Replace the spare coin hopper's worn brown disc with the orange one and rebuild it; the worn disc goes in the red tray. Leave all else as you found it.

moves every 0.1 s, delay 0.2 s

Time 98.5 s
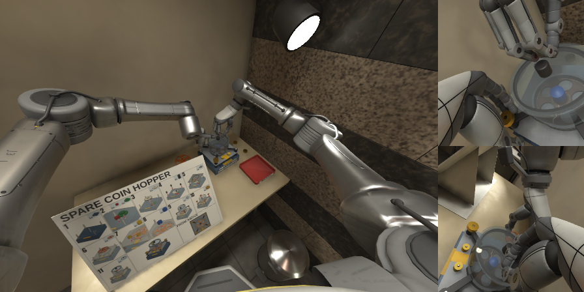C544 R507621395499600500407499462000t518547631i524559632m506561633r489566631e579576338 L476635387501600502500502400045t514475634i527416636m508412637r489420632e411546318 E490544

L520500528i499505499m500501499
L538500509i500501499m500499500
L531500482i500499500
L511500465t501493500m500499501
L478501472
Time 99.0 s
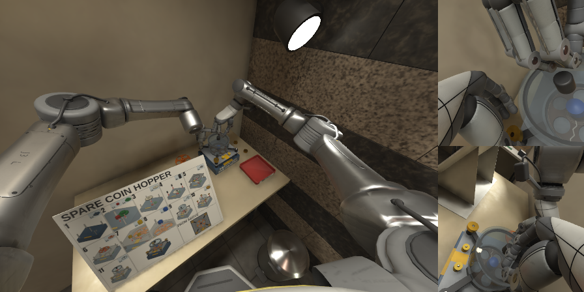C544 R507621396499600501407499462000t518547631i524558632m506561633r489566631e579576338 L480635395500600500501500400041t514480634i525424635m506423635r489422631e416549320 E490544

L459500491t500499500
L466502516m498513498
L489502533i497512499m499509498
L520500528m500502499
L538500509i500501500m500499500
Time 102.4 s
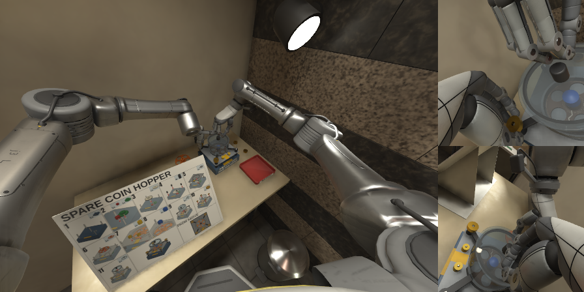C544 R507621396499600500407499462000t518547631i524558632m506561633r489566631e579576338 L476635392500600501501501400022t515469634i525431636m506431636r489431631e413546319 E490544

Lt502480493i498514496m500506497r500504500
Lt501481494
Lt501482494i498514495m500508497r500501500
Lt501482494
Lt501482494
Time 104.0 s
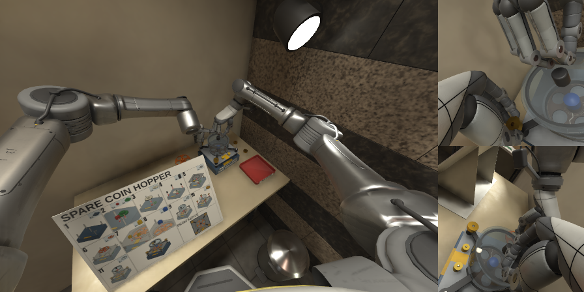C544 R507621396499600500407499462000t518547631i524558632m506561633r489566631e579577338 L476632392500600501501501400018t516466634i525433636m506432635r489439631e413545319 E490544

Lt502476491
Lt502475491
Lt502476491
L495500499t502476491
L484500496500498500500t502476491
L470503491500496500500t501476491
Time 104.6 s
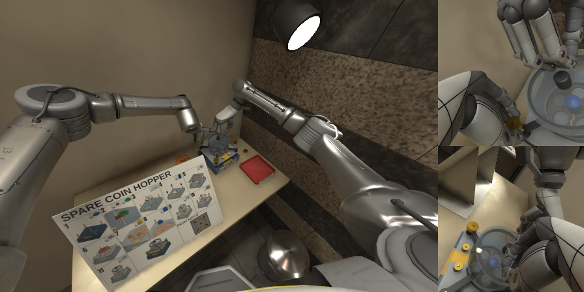C544 R507621396499600500407499462000t518547631i524558632m506561633r489566631e579577338 L476631392500600501501501400018t516466634i525433636m506432635r489439631e412544319 E490544

L457510485500494500500t501476491
L450516479499493500500t501476491
L450520475499492500500t501476491
L451523473499491500500t501475490i497517493
L452525472499491500500t501475490
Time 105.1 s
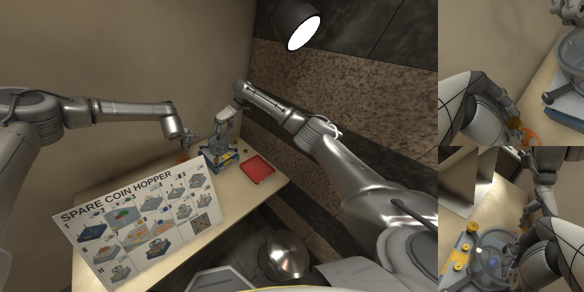C544 R507621396499600500407499462000t518547631i524558632m506561633r489566631e579577338 L457635384500600501510501401018t516466634i525433636m506432635r489439631e400543314 E490544

L452525473499491500500t501475491
L453525473499491501500t501475491i498517494
L454525473499491501500t501475491
L459523476499492500500t501474490e478509482
L469521481499494500500t501474490e484508487
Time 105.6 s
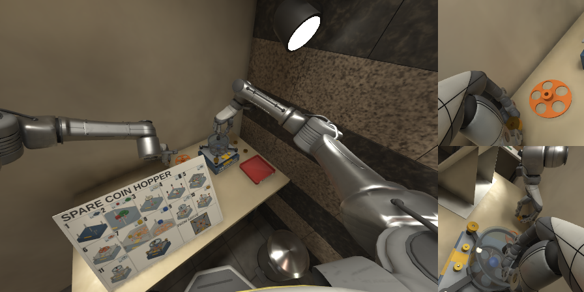C544 R507621396499600501407499462000t518547631i524558632m506561633r489566631e579577338 L429650368500600500528500404018t516466634i525434636m506432635r489439631e380548300 E490544

L483519490t501474490e495509495
L494516497t501475491
L500508500t501475491
Lt501475491
Lt501474490
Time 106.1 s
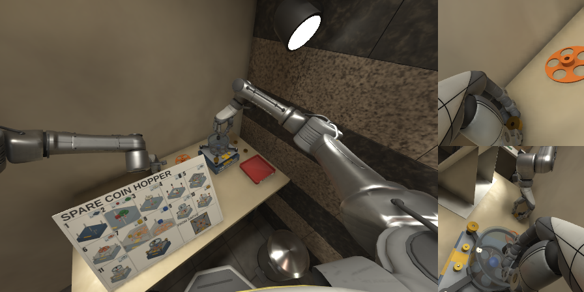C544 R507621396499600501407499462000t518547631i524558632m506561633r489566631e579576338 L421658363500600499533499406017t516466634i526434636m506432635r489439631e376552297 E490544

Lt501474491
Lt501474491
Lt501475491
L501500501t501474490
Lt501474490
L501499501t501474490
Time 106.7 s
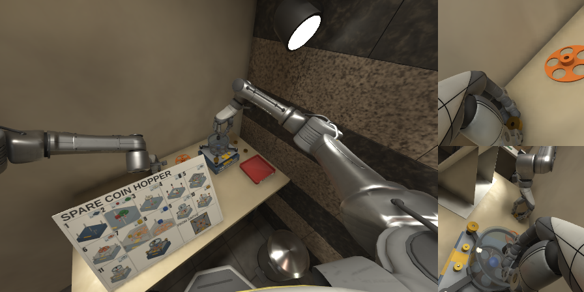C544 R507621396499600501407499462000t518547631i524558632m506561633r489566631e579576338 L421658363500600499533499406018t516466634i526434636m506432635r489439631e376552297 E490544

Lt501474490
Lt501475490
Lt501475491
Re500498500 Lt501475491
Re503488502 Lt501475491
Re504484503 Lt501475491
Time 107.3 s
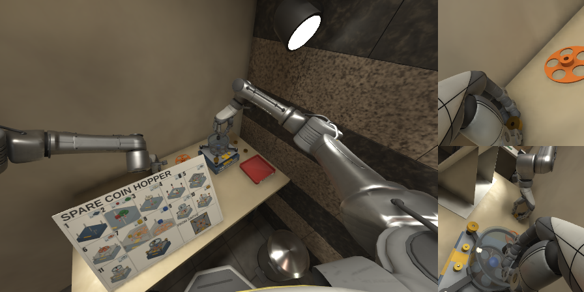C544 R507621396499600501407499462000t518547631i524558632m506561633r489566631e579576338 L421657363500600499533499406017t516466634i526434636m506432636r489439631e376552297 E490544

Re502483504 Lt501475491
Lt501475491
Re499500500 Lt500475491
Lt500475491
Lt500475491
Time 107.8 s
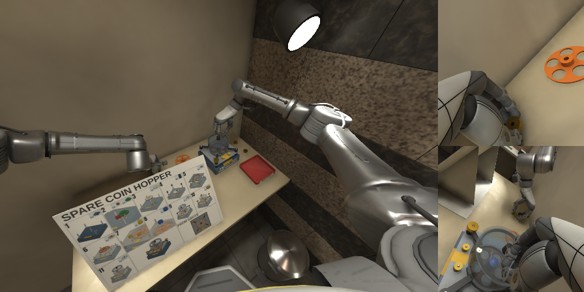C544 R507621396499600501407500462000t518547631i524558632m506561633r489566631e582567340 L421658363500600499533499406017t516466634i526434636m506432635r489439631e376552297 E490544

Lt500475491
Lt500475491
Lt500487496i498509497m500505498
Lt500499500i500501500m500501500
Lt500501500i500499500m500499500r500499500
hold
Lt500500499i500499500m500499500r500498500
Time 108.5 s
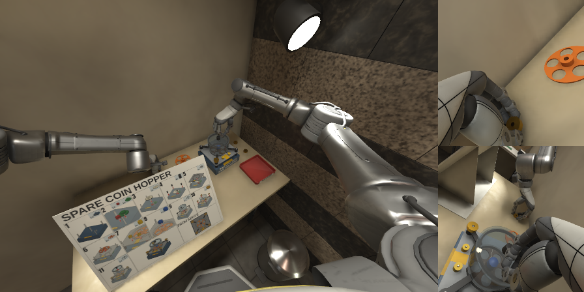C544 R507621396499600501407499462000t518547631i524558632m506561633r489566631e582566340 L421658363500600499533499406019t516467634i525433636m506432636r489439631e376552297 E490544

Li500499500m500499500r500498500
Lt499504500i500495500m500495500r500494500
Lt499508500i499491499m500492499r500489500
Lr500486500
Lr500490500
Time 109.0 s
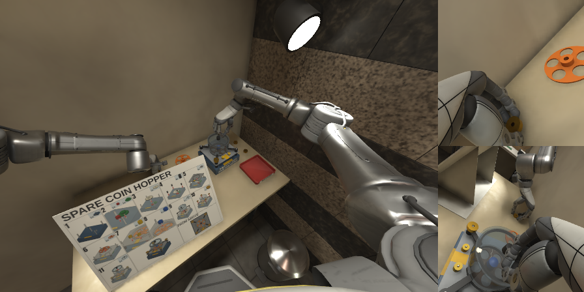C544 R507621396499600501407499462000t518547631i524558632m506561633r489566631e582566340 L421658363500600499533499406024t515469634i526430636m506429636r489435631e376552297 E490544

Lt500501500
hold
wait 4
L502495500
L505486500500499500500
L515477501500494500500
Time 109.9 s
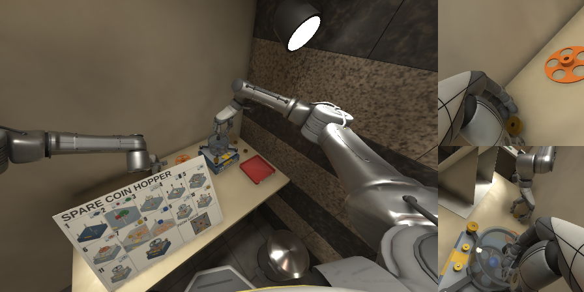C544 R507621396499600501407499462000t518547631i524558632m506561633r489566631e582566340 L421658363500600499533499406038t514476634i525422635m506422635r489422631e376552297 E490544

L530472502500488500500
L542470502500485500500
L546469502500483500500
L547469501499482501500
L547470501499482501500
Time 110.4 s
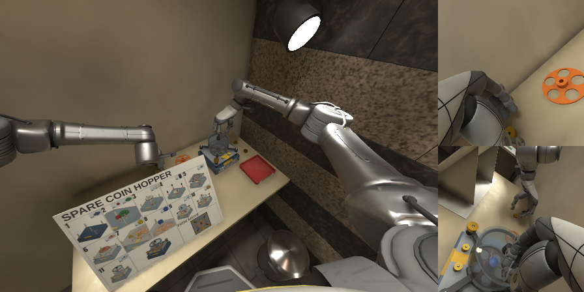C544 R508621396499600500407499462000t518547631i524558632m506561633r489566631e582566340 L432646363501600500547500411038t514476634i525422635m506422635r489422631e382547302 E490544

L549472502500482500500
L550476502500482500500
L552481502499481500500
L554486502499480500500
L555492502500479500500
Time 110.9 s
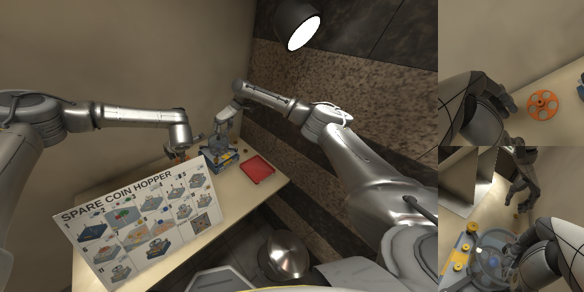C544 R507621396499600500407499462000t518547631i524558632m506561633r489566631e582566340 L456631364501600500573500432038t514476634i525422635m506422635r489422631e403544315 E490544

L554497502500479500500
L553500501500480500500e566508509
L551501501500481500500e565503505
L542502502500485500500
L527507501500490500500
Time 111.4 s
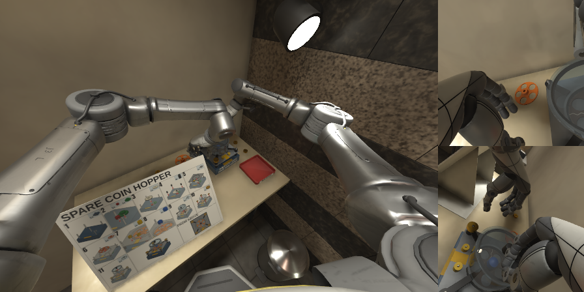C544 R507621396499600500407499462000t518547631i524558632m506561633r489566631e582566340 L485627365500600500593500464038t514476634i525422635m506422635r489422631e434548324 E490544

L512508501501495500500
L503505500
L500502500500500499500
hold
hold
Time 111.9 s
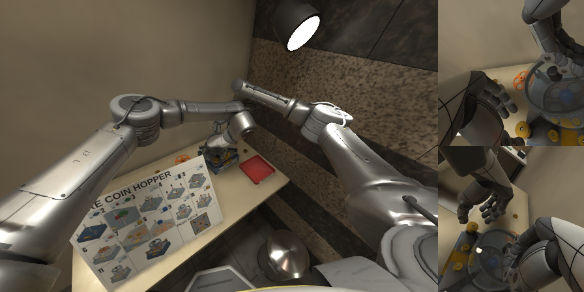C544 R507621396499600500407499462000t518547631i524558632m506561633r489566631e581566340 L498629365500600500598500480038t514476634i525422635m506422635r489422631e451552324 E490544

hold
hold
L498500500
hold
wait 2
L499508501
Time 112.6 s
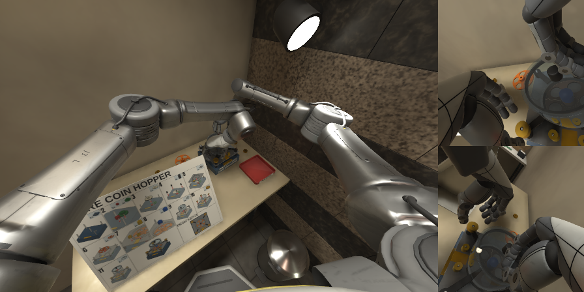C544 R507621396499600500407499462000t518547631i524558632m506561633r489566631e582566340 L497629365500600500598500480038t514476634i525422635m506422635r489422631e451552324 E490544

L499514502
L499515502
L499510501
L499506500
L500504498
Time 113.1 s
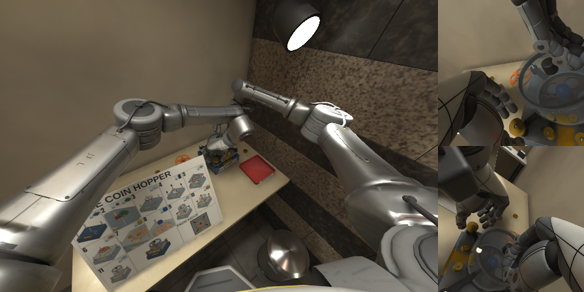C544 R507621396499600500407499462000t518547631i524558632m506561633r489566631e582566340 L497635366500600500598500480038t514476634i525422635m506422635r489422631e452555323 E490544

L506502486
L509501476e503497500
L491500486e490489501
L471500507
L475500529i500501500
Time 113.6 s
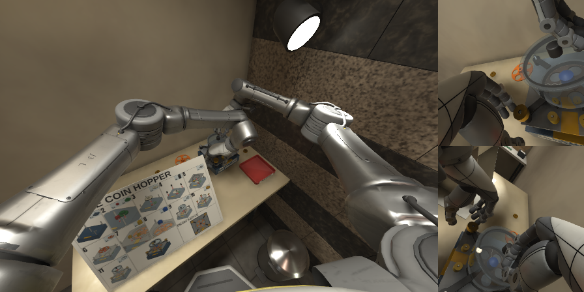C544 R507621396499600500407499462000t518547631i524558632m506561633r489566631e582566340 L500636359500600500598500479039t514476634i525421635m506422635r489422631e452555323 E490544

L497501538
L524499527t501495500
L536500504t502488499
L524500474t501495500
L499500459t500499500
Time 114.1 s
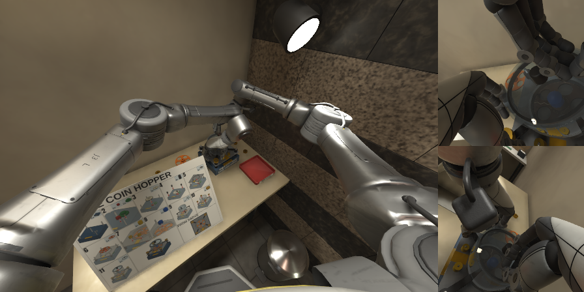C544 R507622396499600500407499462000t518547631i524558632m506561633r489566631e581567339 L501637370500600499598500480039t514477634i525422635m506422635r489422631e458555322 E490544

L476500473m500509499
L465500499t500501500i498508499
L476500526m500501500
L499501537i500501500
L524500527
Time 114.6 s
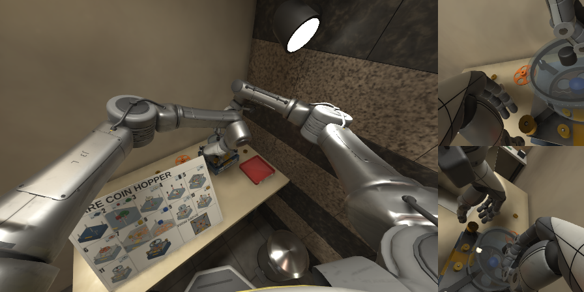C544 R507622396499600501407499462000t518547631i524558632m506561633r489566631e582567340 L493637363500600500598500479037t514476634i525423635m507423635r489422631e448553324 E490544

L535501504t502489499i500499500
L523500474t501496500
L499499459t500499500
L476500472
L465501499t500501500i498508499m500504499
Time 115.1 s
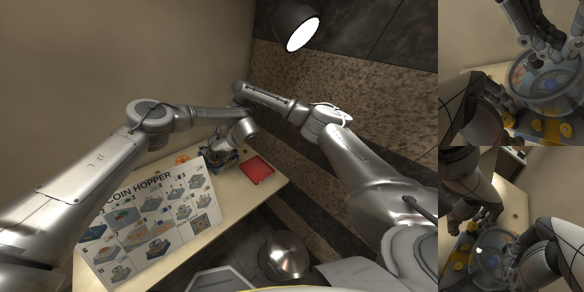C544 R507622396499600500407499462000t518547631i524558632m506561633r489566631e581567339 L501636365500600500598500480042t514475634i526418636m507416636r489421632e458554322 E490544

L476501527m500501500
L499501537i500501500
L524499526
L536500504t502488499
L524500474t501495499
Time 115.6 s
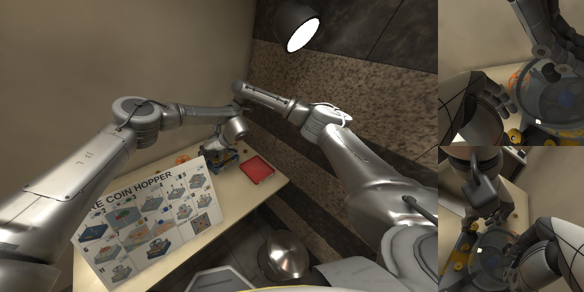C544 R507622396499600501407499462000t518547631i524558632m506561633r489566631e582567340 L494637370500600499598499480044t513483635i525423635m506423635r489422631e451553324 E490544

L499499459t500499500e480498503
L476500472
L465501499m500504499
L476500526i499503500m500501500
L499501537
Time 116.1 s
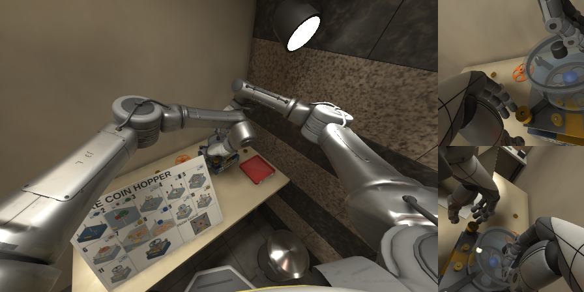C544 R507621396499600501407499462000t518547631i524558632m506561633r489566631e582566340 L496636361500600501598500479038t514476634i525422635m506422635r489422631e451553324 E490544

L524500527m500499500
L535501504t502489499i500499500
L523500474t501496500
L499499459t500499500
L476500472t500501500m499508499
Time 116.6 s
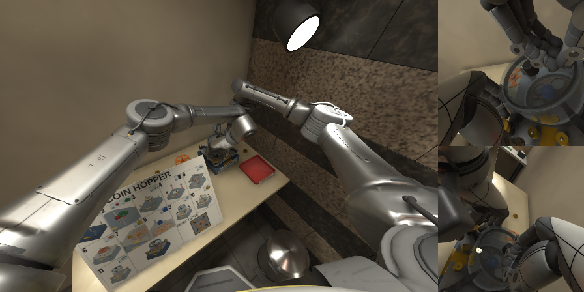C544 R507621396499600500407499462000t518547631i524559632m506561633r489566631e581566339 L502636369500600500598500480039t514476634i524423635m507419636r489419632e458555322 E490544

L465500498i499508499
L476500526
L499501538i500501500
L524500526
L535500504t502489499
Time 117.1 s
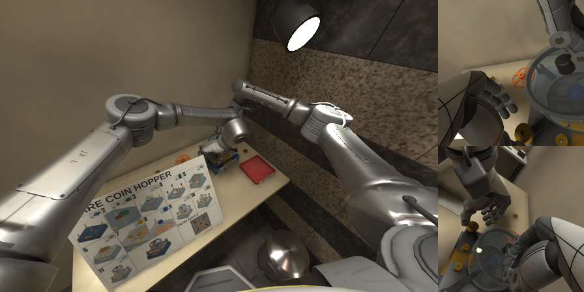C544 R507621396499600501407499462000t518547631i524558632m506561633r489566631e582566340 L493636367501600499598499479046t513485635i525423635m506423635r489422631e448552324 E490544

L524500474
L502500457t500499500
L495501465
Li498509499m500504499
L501500497i499508499
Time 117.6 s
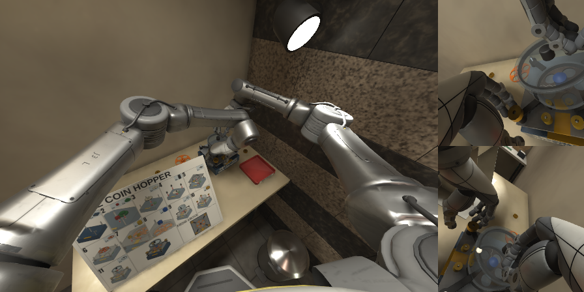C544 R507621396499600500407499462000t518547631i524558632m506561633r489566631e582566339 L501636360500600500598500479041t514475634i526415636m506421636r489422632e456553323 E490544

hold
L496500501
L480500507i500504500m500499500
Rt499497501 L466500515e472499502
Rt499497501 L476500529i500499500e489504501
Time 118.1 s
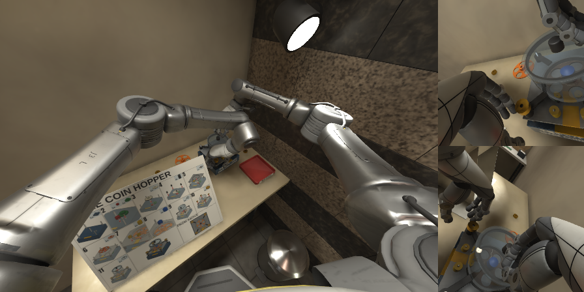C544 R507621396499600500407499462000t518547631i524558632m506561633r489566631e581566340 L500636359500600500598500480036t514476634i524424635m507423635r489422631e453553323 E490544

Rt499497501 L498500537i500497500
Rt499500500i500501501 L524500527
Rt499505499i499499501m500500501 L536500505t502488499
Rt500506498i499498500 L524500474t501495500
Rt500507498i499497500m500499500 L500500458t500499500
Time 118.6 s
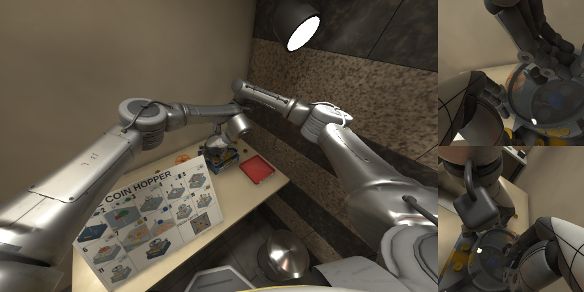C544 R507621396499600500407499462000t518546630i524558632m506561633r489566631e581566340 L498636371500600499598499480039t514478634i525423635m507422635r489422631e454554323 E490544

Rt499504499i500499500m500500501 L476501472m499508498
Rt499501500i500501501m501502501 L465501499t500501500i499508499m499504499
Rt499498501i500503501 L477500526i500503500m500501500
Rt498496502i500504502m500503502 L499501537
Rt498494502i501505502m500504502 L524500527i500499500
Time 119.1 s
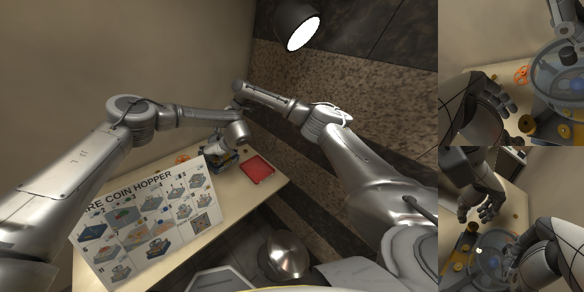C544 R507621396499600500407499462000t518547631i524557632m506560633r489566631e582566340 L492636363500600500598500480037t514476634i525423635m506423635r489422631e448552324 E490544

L535501505t502489499
L524500474t501496500
Rt498496502i500503502m500503502 L499499458t500499500
Rt499500501i500501501m500501501 L476500472t500501500
Rt499503500i500500501 L465501499i498508499m499504499
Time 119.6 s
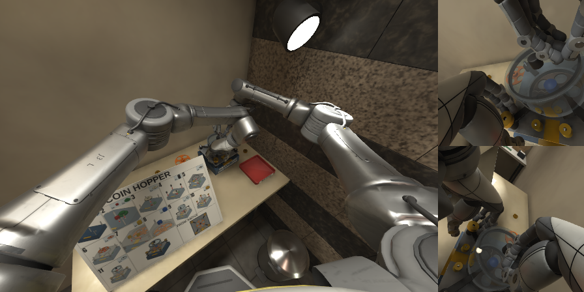C544 R507621396499600500407499462000t518546631i524558632m506561633r489566631e581566339 L501636365500600500598500480043t514475634i526418636m507415637r489421632e458554322 E490544

Rt499502500 L476501526
Rt499499501i500502501m500502501 L499501537i500501500
Rt499496501i500503501 L524499526
Rt498495502i500504502m500503502 L536500505t502488499
Rt498494502i500504502 L524500474t501495500
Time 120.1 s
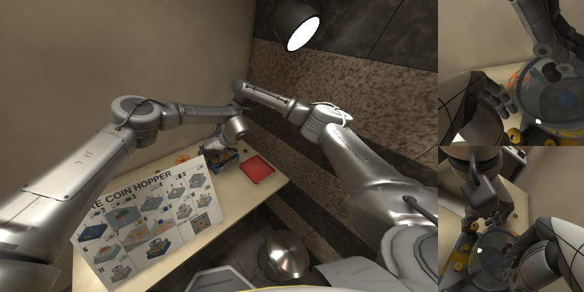C544 R507621396499600501407499462000t518546631i524558633m506561633r489566631e582566340 L494636370500600499598499480044t513483634i525423635m506423635r489422631e451553324 E490544

L499499459t500499500e481499503
L476500472
Rt498494502i501505502 L465501499
Rt498493502 L476501526i499503500
L499501537
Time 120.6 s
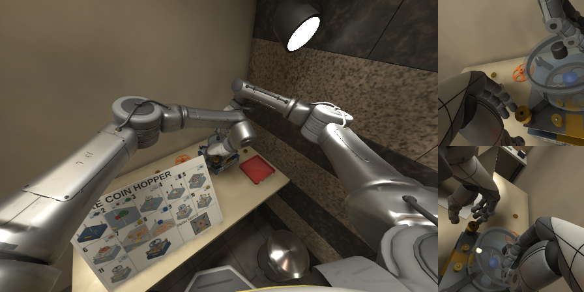C544 R507621396499600500407499462000t518546631i524558633m506560633r489566631e582566340 L496636361500600501598500479038t514476634i525422635m506423635r489422631e451553324 E490544

Rt498494502 L524500527i499500500
Rt499498502i500503502 L535501504t502489499i500499500
Rt499501501i500502501m500502501 L524500474t501496500
Rt499501500i500501501 L499499459t500499500
Rt499498501i500502501 L476500472
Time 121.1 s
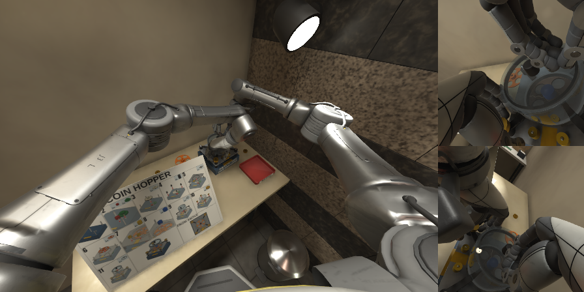C544 R507621396499600500407499462000t518546631i524558633m506561633r489566631e581566339 L502636369500600500598500480039t514476634i524422635m506419636r489419632e458555322 E490544

Rt499496501i500503501m500502501 L465501500t500501500i499508499
Rt499495502i501504502 L476501527
Rt498494502m500503501 L499501537i500501500
Rt499495502 L524500526
Rt499496502 L535500503t502489499
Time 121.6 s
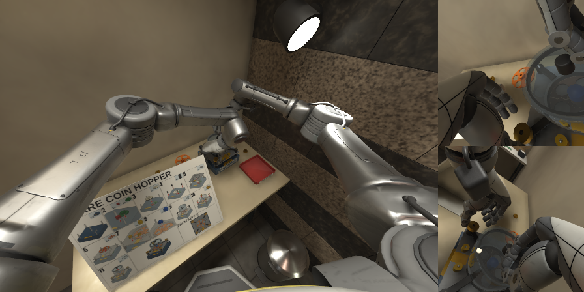C544 R507621396499600500407499462000t518546631i524558633m506561633r489566631e582566340 L493636367501600500598499479047t513486635i525423635m506423635r489422631e448553324 E490544

L524500474t501496500
Rt499497501i500503501 L499500459t500499500
L476501473m500508499
Rt499495502i500504502 L465501499
Rt499498501i500503501m500501501 L477500526
